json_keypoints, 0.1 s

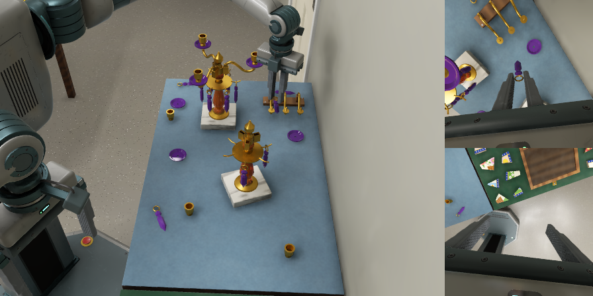R 478 -211 1179, 0 0 -100, 0 -100 0, 128. L 486 630 933, 1 1 -100, 100 -4 1, 21. Base. Camera 893 -414 1821, -35 61 -71, 87 50 0
{"right": {"points": [478.0, -210.4, 1299.2, 477.8, -136.6, 1179.1, 477.6, -284.6, 1179.4]}, "left": {"points": [485.0, 628.7, 1053.2, 506.3, 628.8, 933.3, 465.0, 630.5, 933.1]}, "base": [0.0, 0.0, 0.000]}

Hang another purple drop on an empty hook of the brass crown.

{"right": {"points": [478.1, -210.5, 1299.6, 477.9, -136.5, 1179.6, 477.7, -284.5, 1179.7]}, "left": {"points": [485.3, 547.3, 1048.8, 505.3, 550.7, 928.8, 465.6, 542.8, 928.8]}}
